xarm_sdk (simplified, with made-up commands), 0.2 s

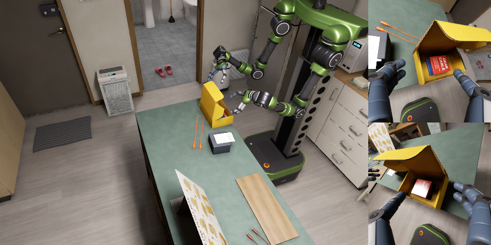R 555 -184 1039, 59 53 -62, 42 -85 -32, 95, tips 0 -57 145, 12 55 146, -12 56 147. L 561 95 1038, 55 -44 -71, -31 -90 31, 96, tips 0 57 145, 12 -56 147, -12 -56 147. Base. Camera 1231 1172 2064, -22 -69 -69, -95 32 -2
right.set_servo_cartesian([554.5, -184.0, 1039.0, -152.2, -46.0, 5.8])
right.set_gripper_position(643)
right.move_thumb(0.0, -57.0, 145.1)
right.move_index(11.5, 55.3, 146.2)
right.move_middle(-11.5, 55.7, 146.5)
left.set_servo_cartesian([561.4, 94.8, 1037.9, 156.5, -39.0, -3.6])
left.set_gripper_position(646)
left.move_thumb(0.0, 57.2, 145.2)
left.move_index(11.5, -55.6, 146.7)
left.move_middle(-11.5, -56.0, 146.6)
base.move(0.0, 0.0, 0.0)

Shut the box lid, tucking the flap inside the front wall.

right.set_servo_cartesian([582.1, -187.2, 1065.9, -142.4, -41.1, -2.9])
right.set_gripper_position(645)
right.move_thumb(0.0, -57.1, 145.0)
right.move_index(11.5, 55.7, 146.2)
right.move_middle(-11.5, 55.4, 147.1)
left.set_servo_cartesian([589.2, 100.0, 1067.4, 146.6, -31.0, 4.1])
left.set_gripper_position(650)
left.move_thumb(0.0, 57.5, 145.2)
left.move_index(11.5, -56.1, 146.6)
left.move_middle(-11.5, -55.7, 147.3)
base.move(0.0, -0.1, 0.0)
